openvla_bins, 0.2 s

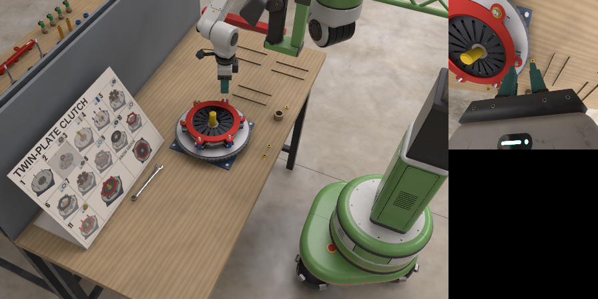R 2 -230 1581, -1 62 78, 3 -78 62, 28. Base. Camera 1250, 0 -62 -79

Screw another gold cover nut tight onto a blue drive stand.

144 121 139 128 93 84 77 128 128 128
